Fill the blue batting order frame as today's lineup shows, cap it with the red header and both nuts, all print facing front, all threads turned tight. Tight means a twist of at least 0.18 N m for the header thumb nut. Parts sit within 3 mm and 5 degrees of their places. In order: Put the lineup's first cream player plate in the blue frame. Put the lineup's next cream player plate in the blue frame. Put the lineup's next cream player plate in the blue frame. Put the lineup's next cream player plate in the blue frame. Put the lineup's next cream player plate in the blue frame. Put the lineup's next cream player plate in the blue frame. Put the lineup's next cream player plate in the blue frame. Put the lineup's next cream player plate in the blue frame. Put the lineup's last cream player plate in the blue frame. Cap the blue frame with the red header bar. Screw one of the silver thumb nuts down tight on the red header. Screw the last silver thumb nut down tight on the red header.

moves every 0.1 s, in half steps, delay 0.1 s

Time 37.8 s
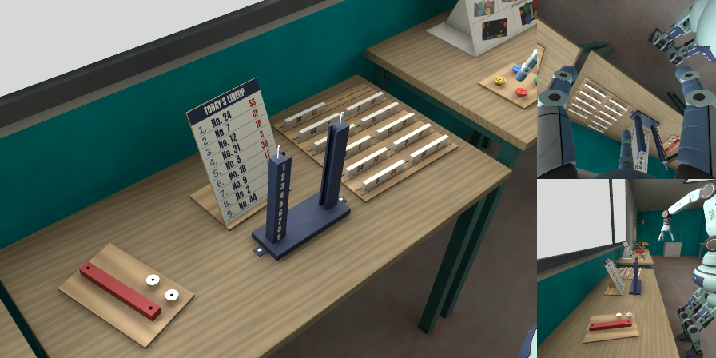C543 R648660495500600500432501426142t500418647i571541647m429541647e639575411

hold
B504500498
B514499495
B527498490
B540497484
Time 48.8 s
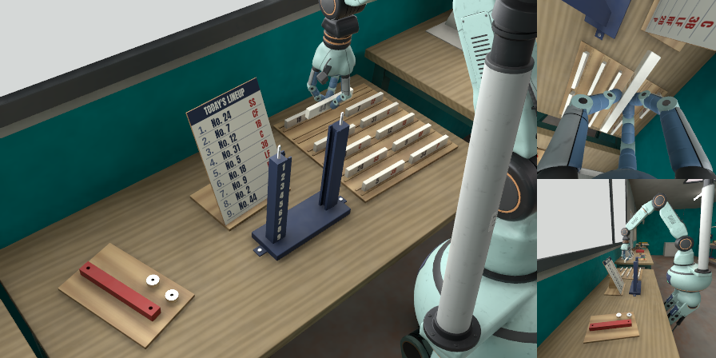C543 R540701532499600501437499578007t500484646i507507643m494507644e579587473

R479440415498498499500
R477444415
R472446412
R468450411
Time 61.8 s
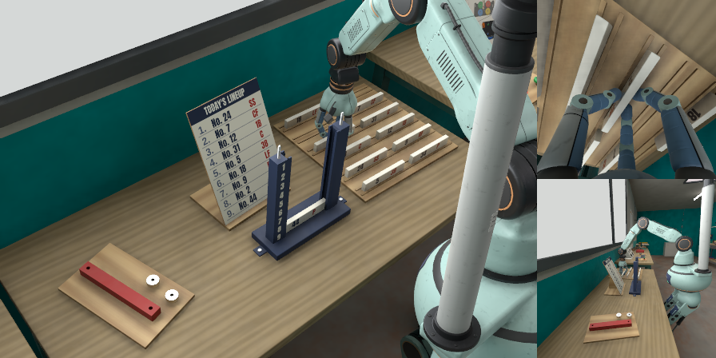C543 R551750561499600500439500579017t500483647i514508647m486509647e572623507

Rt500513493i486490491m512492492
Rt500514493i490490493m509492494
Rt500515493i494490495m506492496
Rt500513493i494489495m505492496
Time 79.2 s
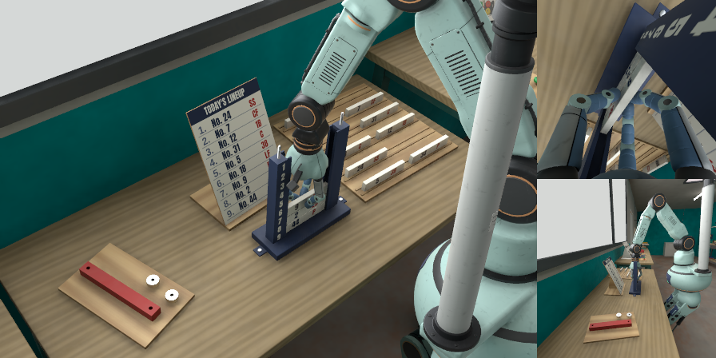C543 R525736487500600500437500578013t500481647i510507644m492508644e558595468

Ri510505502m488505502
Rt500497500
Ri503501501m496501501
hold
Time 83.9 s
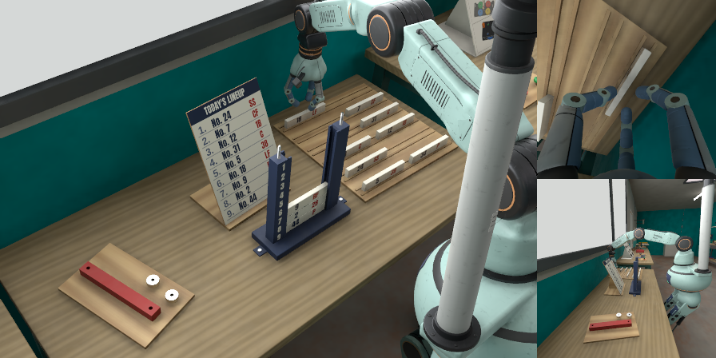C543 R532742585500600500439500579032t500476647i521512647m479512647e566645513

R498536501
R498532501
R499524498
R500512500
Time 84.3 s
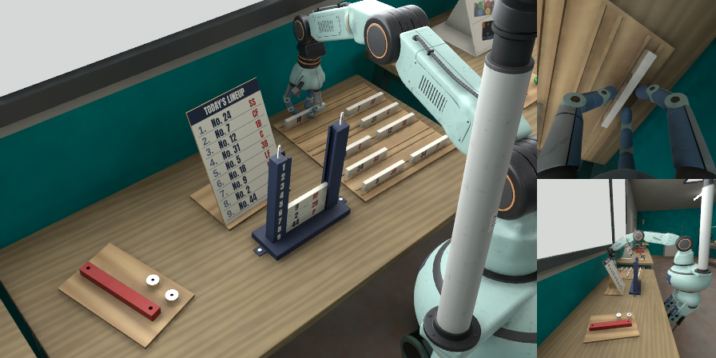C543 R532749585500600500439500579032t500476647i521512647m479512647e566650513

R500504500
hold
Rt500505500i495497500m505497500
Ri491495500
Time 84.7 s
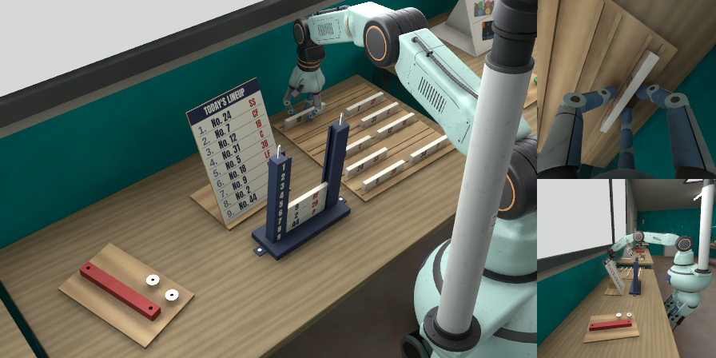C543 R532750584500600500439500579032t500476647i521512647m479512647e566651514

Rt500505500i496498500
Rt500505500i495497500m505497500
Rt500505500m505497500
Rt500503499i496498499m503498499
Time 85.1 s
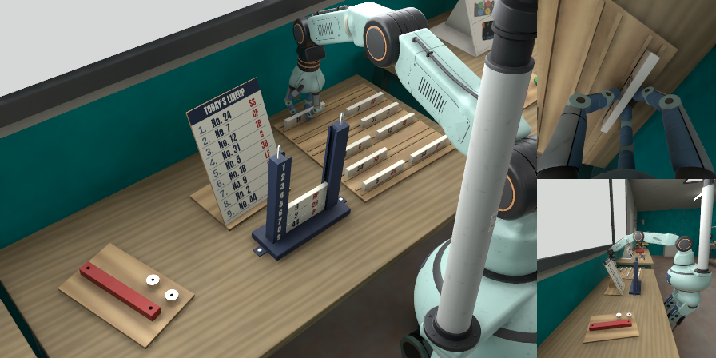C543 R532750584500600500439500579019t500482647i515508647m485509647e566651514

Rt500507496i491495495m508495495
Rt500511494i485491491m513492491
Rt500512493i486491491m513492491
Rt500513494i490491494m510492494
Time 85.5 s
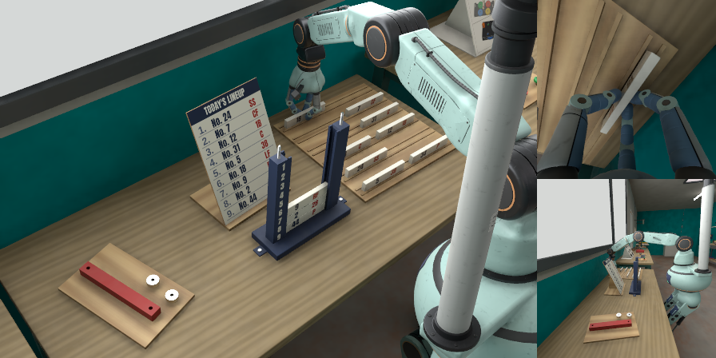C543 R532751584500600500439500579009t500484646i507507644m491507644e566651514

Ri494491496m506492497
Ri495491496m505492497
Rt500514493i495490495
R500498500
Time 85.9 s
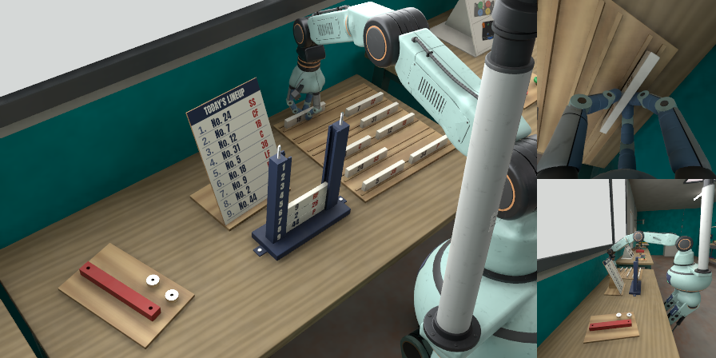C543 R532750584500600500439500579008t500483646i507506644m493506644e566651514

R500488500t500514493i495490495m504491496
R501472498
R502448491
R503426481i496489495m503491496
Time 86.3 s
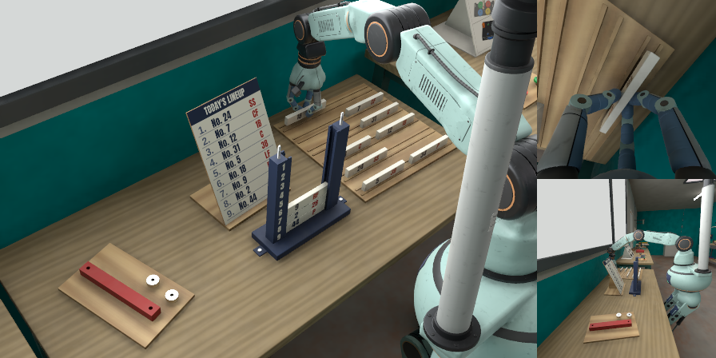C543 R532746584500600500439500579007t500483646i507506644m492506644e566648513

R507420457
R511422435500498500500
R514426424
R516426421i497489496m502490497
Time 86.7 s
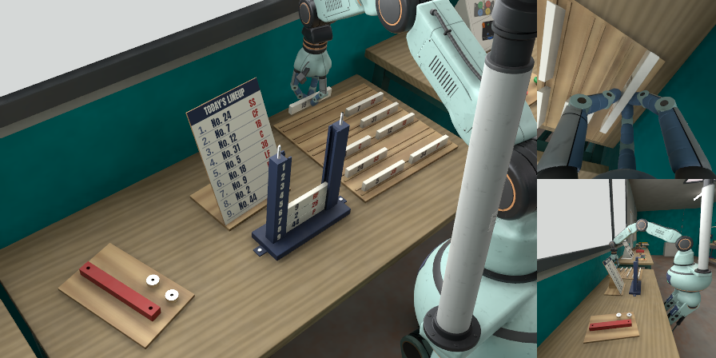C543 R534730574500600501438499579007t500483646i507506644m492506644e568627507

R516428421
R516430421
R515430419t500513494i490493493m509494494
R513430420498498499500
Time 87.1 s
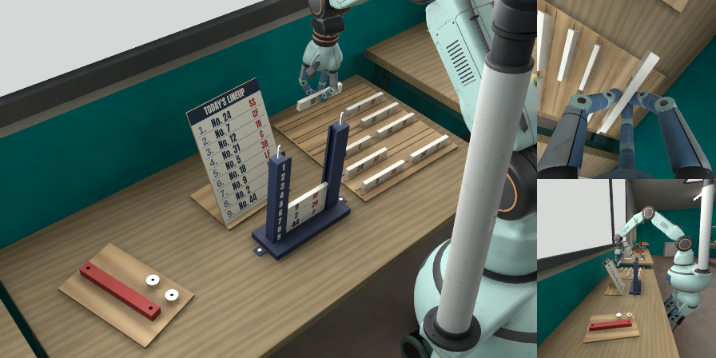C543 R537714556499600501438499579008t500483646i507505644m492506644e572606493

R511430420
R507434419
R500438415
R493440413
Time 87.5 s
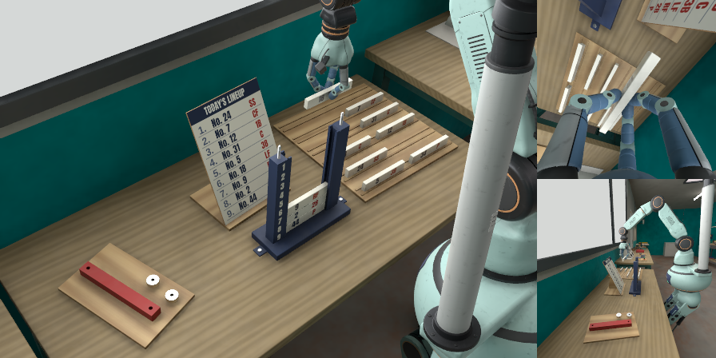C543 R540699538500600501438499578007t500483646i506506644m493506644e578590478

R486444411498498501500i492491493m508492494
R479446408
R473452408
R469456409
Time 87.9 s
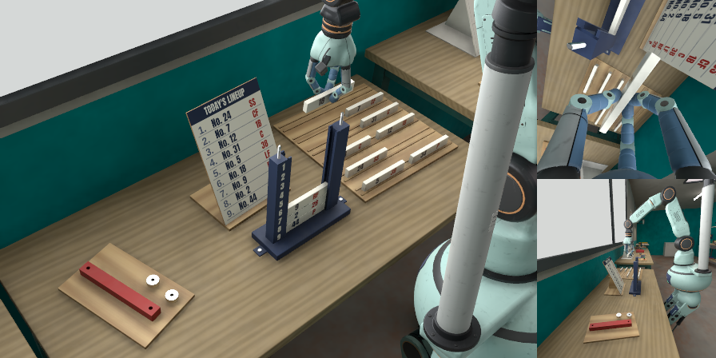C543 R536687518499600501437499578007t500483646i506506644m493506644e584581462

R467460409498498499500
R465462410
R467472416
R471486425
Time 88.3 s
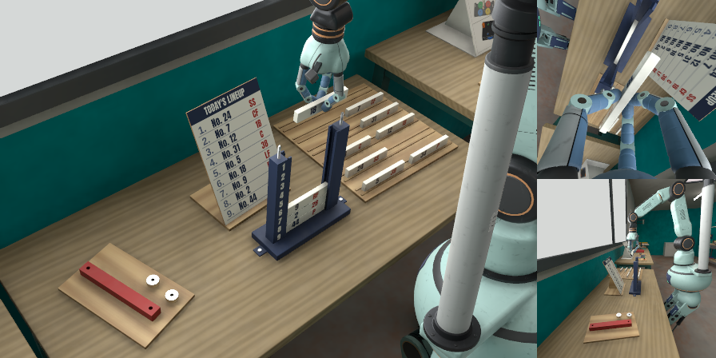C543 R529679499500600501436499577007t500483646i506506644m493506643e589576451

R478510444
R484532463
R490538480
R496530493500500500500i492490494m507491494
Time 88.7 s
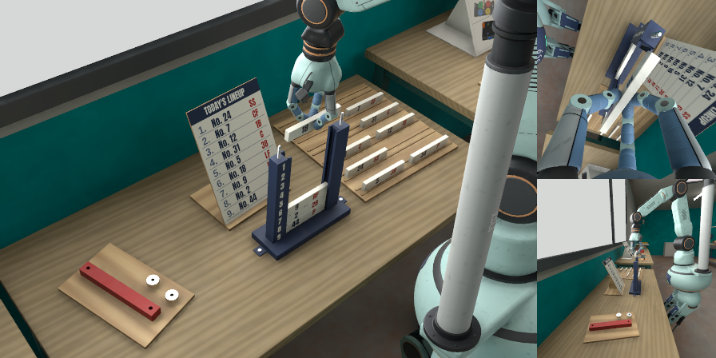C543 R525682488500600500436500577007t500483646i506506644m493506643e590575448

R499518496
hold
R500500500
hold
hold
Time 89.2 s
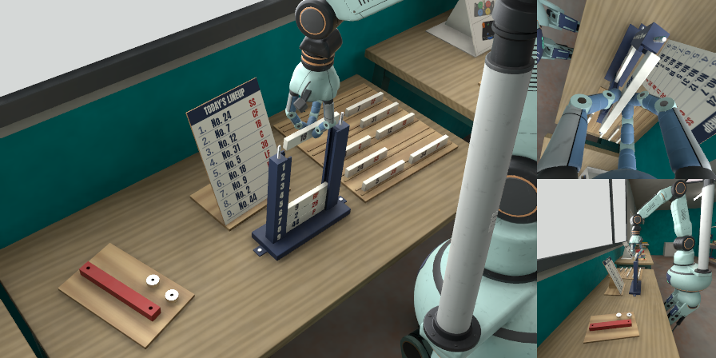C543 R525686487500600501436499577007t500483646i506506644m493506643e588576449

R500510500500498500500
R501520498500496500500
R501526498
R500534500
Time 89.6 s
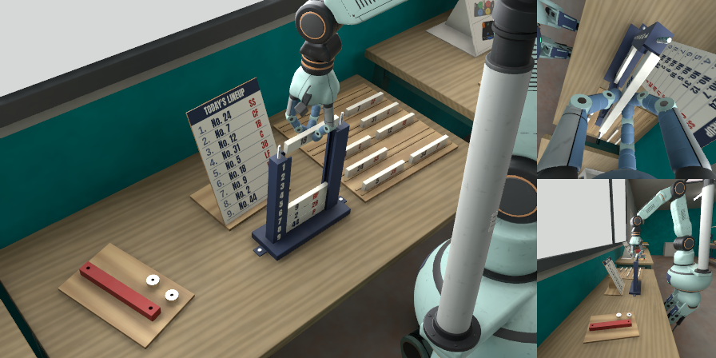C543 R525689487500600501435499576007t500483646i506506644m493506643e587576449

R500550500
R500568500i493490494m506491495
R500586500
R500598500
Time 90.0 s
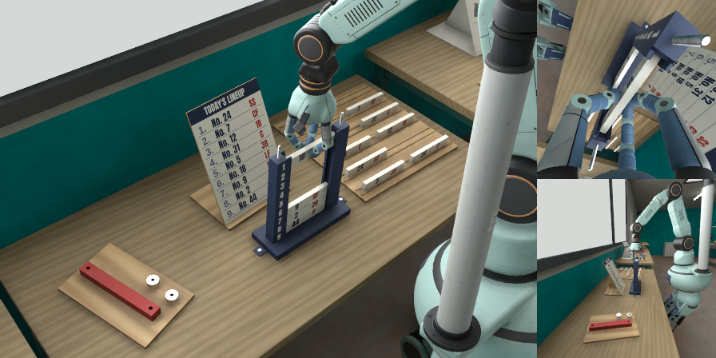C543 R525701487500600500435500576007t500483646i506506644m493506643e581579453

R501600498
R502596499
R502574499
R502552499
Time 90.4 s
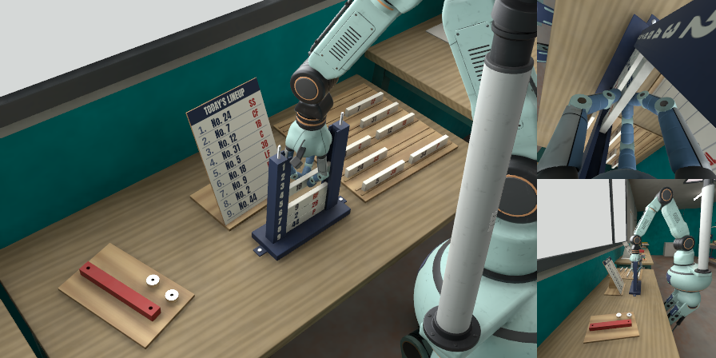C543 R525722487500600500435500576007t500483646i506506644m493506644e568586461

R501532498
R501520498t500511495i494493495m505494496
R502510499t500504499i498497499m502498499
Rt500499500i501500500m499500500
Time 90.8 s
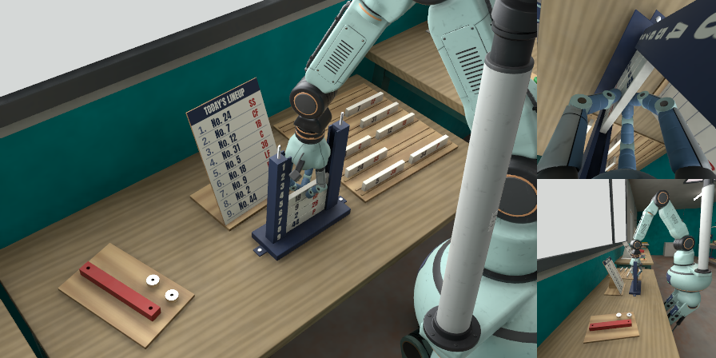C543 R525729487500600500435500576007t500483646i506506644m493506644e563591465

Rt500496500i503501500m497501500
R500500500t500495500i505502500m495502500
Rt500491500i513505501m489504501
Rt500495500i516505502m486505502
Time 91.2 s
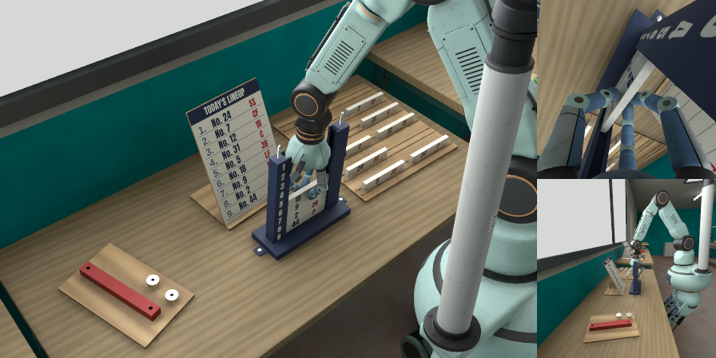C543 R525729487500600500435500576015t500479647i509508644m490508644e563591465

Rt500498500i511504502m491504502
Ri505501502
Ri500500501m499500501
hold
hold
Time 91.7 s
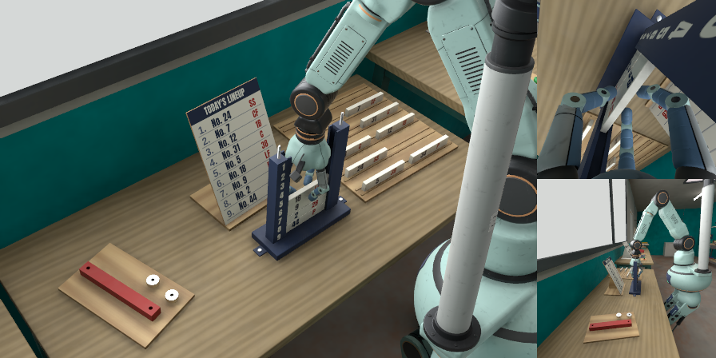C543 R525729487500600500435500576033t500475647i521512647m479512646e563591465

hold
R500488500
R501474498
R508462490
R517458479
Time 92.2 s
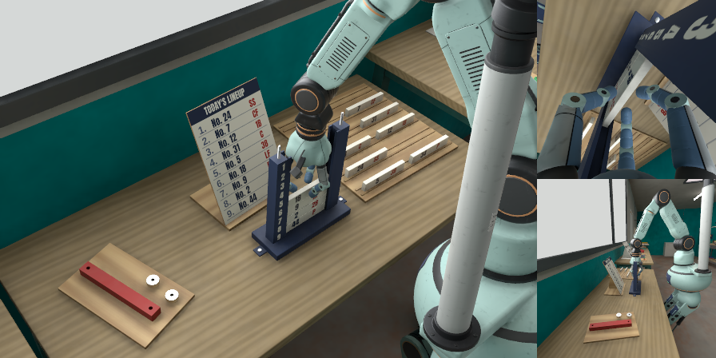C543 R525725486500600501435499576033t500475647i521512647m479512646e565589464

R535470459
R553488444
R568500452
R576508475
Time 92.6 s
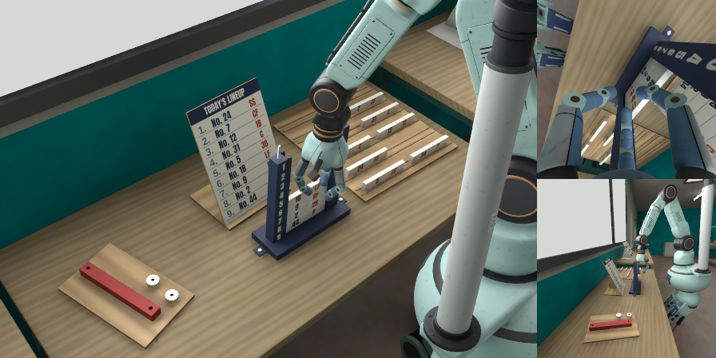C543 R534720477499600501435499576033t500475647i521512647m479512646e573583457

R580514511499502498500
R580518542
R578518559500504500500
R578520566
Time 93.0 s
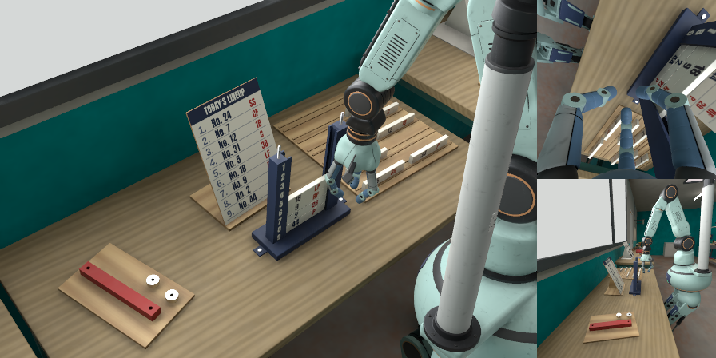C543 R552723481500600500436499577033t500475647i521512647m479512646e579581458

R571520572499502498500
R567520577499502498500
R558520584
R553522589501504498500
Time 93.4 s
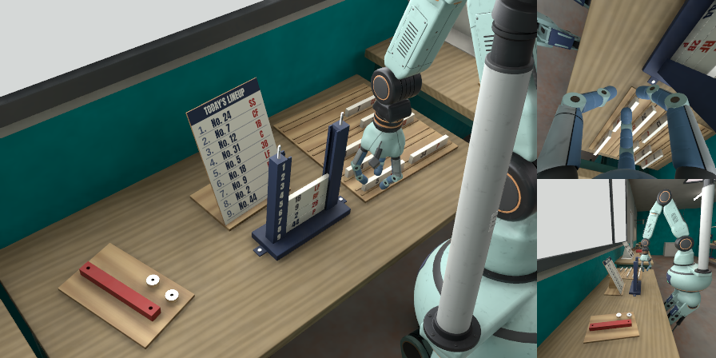C543 R567727497499600499437500578033t500475647i521512647m479512646e583583468

R542524594
R535526596
R526536586502502499500
R521544569
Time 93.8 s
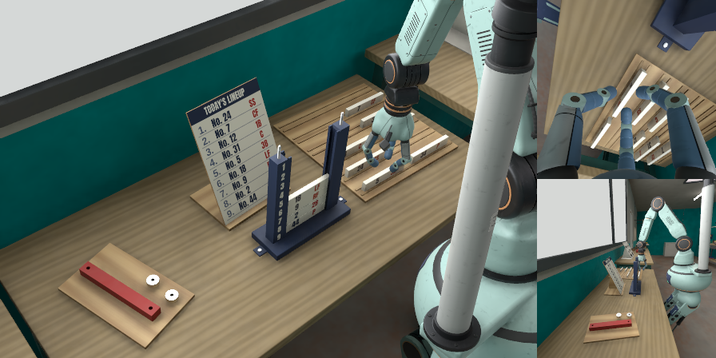C543 R576733517500600500439500579033t500475647i521512647m479512646e585590481

R512540542
R503532520
R501516504
R500506500
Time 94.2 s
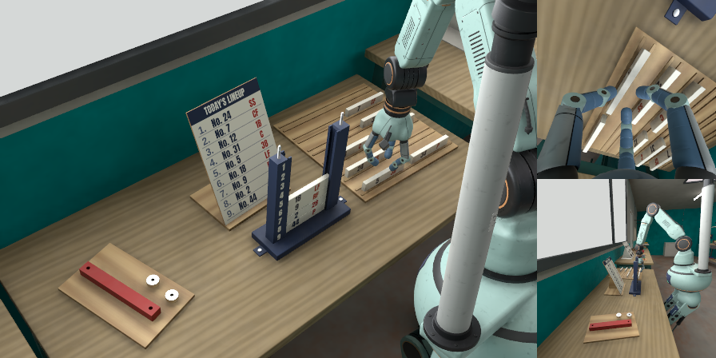C543 R578741525500600500439500579033t500475647i521512647m479512646e585598491

hold
hold
hold
R500508500
R500520500
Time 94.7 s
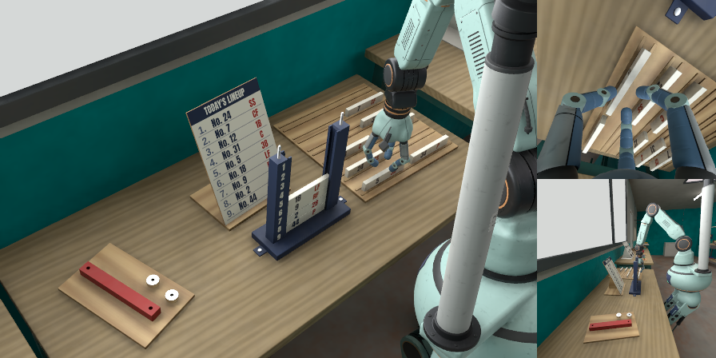C543 R578741525500600500439500579033t500475647i521512647m479512646e585598492

R501532502498500501500
R499540502
R501534502
R500524500
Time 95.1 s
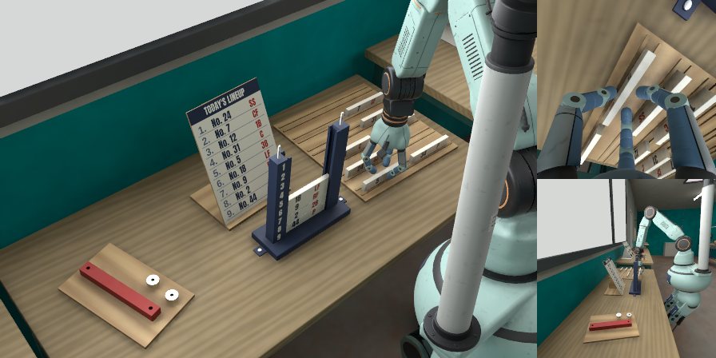C543 R578748525500600499439501579033t500475647i521512647m479512646e583603496

R500512500
hold
hold
Rt500506500i495497500m505497500
Rt500511500m509495500
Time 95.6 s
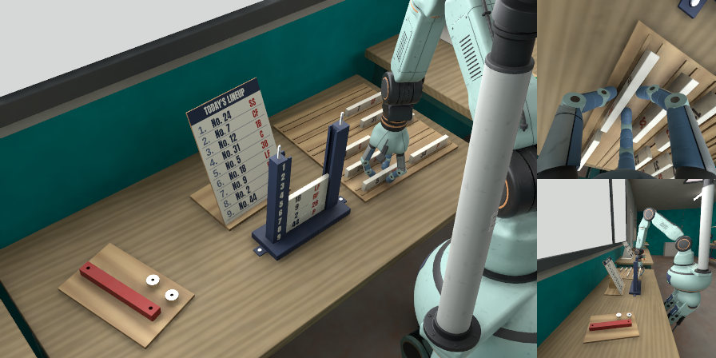C543 R578751525500600500439500579032t500476647i521512647m479512646e583605498

Rt500505500m506497500
Rt500506500i495497500m505498500
Rt500502499i498499499m501499499
Rt500507497i493496496m507495496
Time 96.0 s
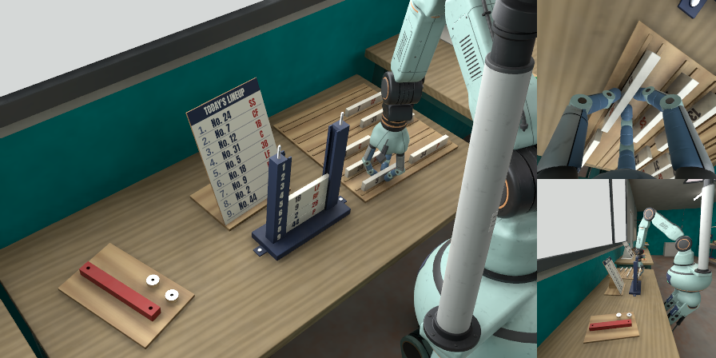C543 R578751525500600500439500579019t500483647i515509647m485509647e583605498

Rt500511495i488493493m513492493
Rt500514493i486491491m516490491
R500500500i490492494m512491493
Rt500515493i494492496m507491495
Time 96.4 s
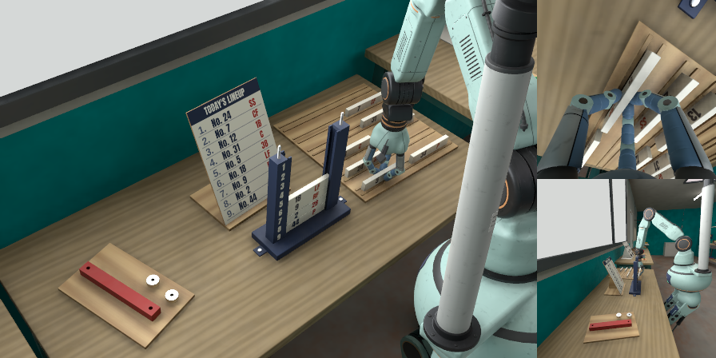C543 R578751525500600499439500579008t500484647i508507643m493507644e583605498

Ri496492497m505492496
Rt500514493m504491496
hold
R500498500
R500488500i497491497m504490496
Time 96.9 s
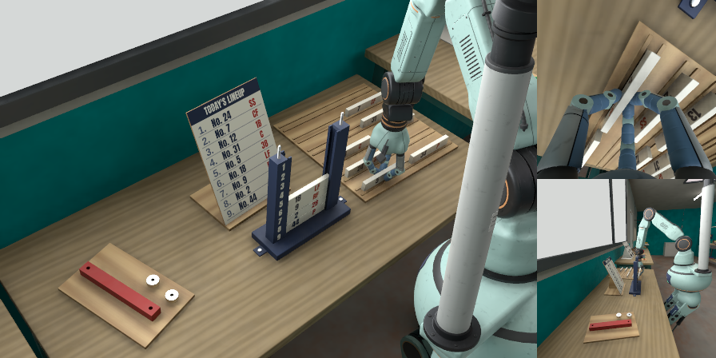C543 R578751525500600499439500579008t500484647i508507643m493507644e583605498

R499472498
R496446493500498500500
R494426485t500515492i498490497m503489496
R488414470
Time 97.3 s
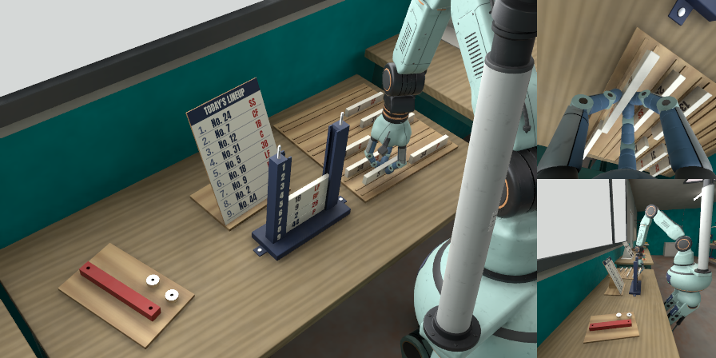C543 R577742524500600500439500579008t500484647i508507644m493507644e584600494

R481412453i499491497m501489496
R476414444500498500500
R476416442
R474414441
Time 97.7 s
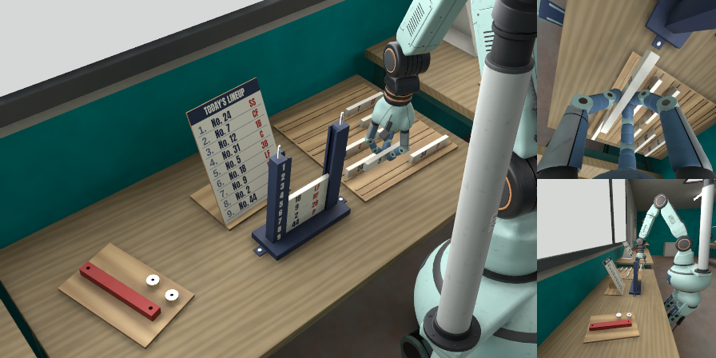C543 R573723514500600500438500578008t500484647i508506644m493506644e587586476

R474414441t500516492i500490498m501489497
R468414442498498501500
R459418447
R448424454
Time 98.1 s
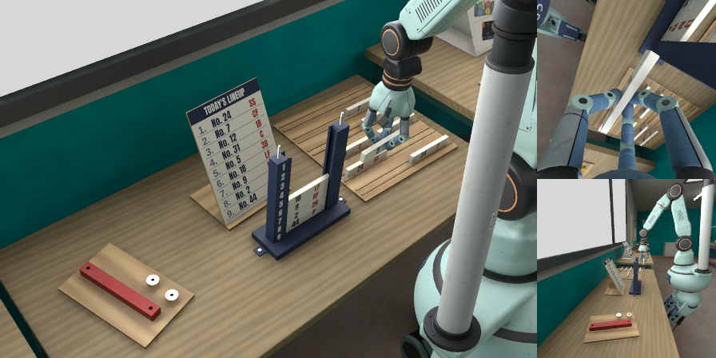C543 R567704501500600501437499578008t500484647i508506644m493506644e594576454

R437426459498498501500t500517491m500489497
R426432466
R417438471
R409446479498498501500
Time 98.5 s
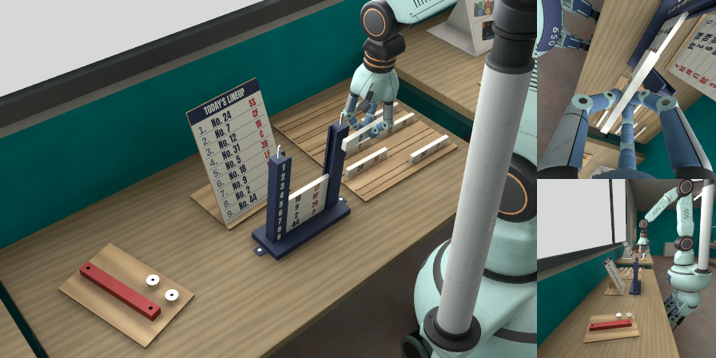C543 R553688492500600501437500577008t500484647i508506644m493506644e600573442

R404452483t500516492i501491498m499490498
R407462486
R418476487
R437504490
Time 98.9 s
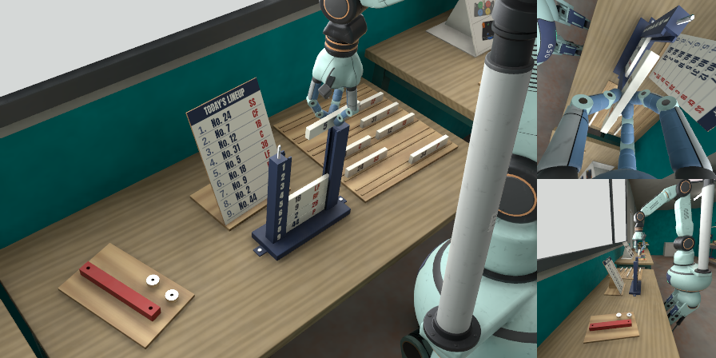C543 R533679488500600500436500577008t500484647i509506644m493506644e596573444

R455528494
R476536496
R491532498
R498520499
